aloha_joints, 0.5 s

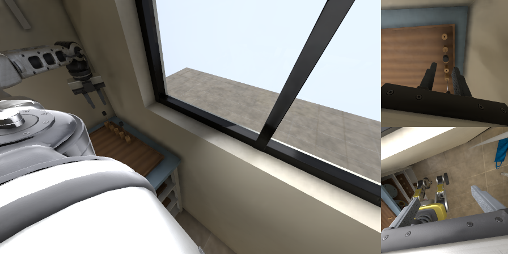R joints -3 131 43 130 -37 86 -124, 248 -206 407, 0 0 -100, 0 -100 0, 110. L joints 78 107 -86 69 -84 84 43, 194 706 195, 0 0 -100, 99 -15 0, 34. Torso joints 460. Base. Head 43 44. Camera 100 56 538, 53 49 -69, 68 -73 0
[1.364, 1.875, -1.501, 1.209, -1.468, 1.473, 0.747, 0.30, -0.060, 2.284, 0.746, 2.272, -0.639, 1.507, -2.165, 1.00, 0.460, 0.000, 0.000, 0.000, 0.751, 0.760]

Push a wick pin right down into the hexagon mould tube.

[1.353, 1.858, -1.561, 1.184, -1.438, 1.410, 0.732, 0.30, -0.061, 2.285, 0.746, 2.271, -0.639, 1.507, -2.165, 1.00, 0.460, 0.000, 0.000, 0.000, 0.750, 0.760]
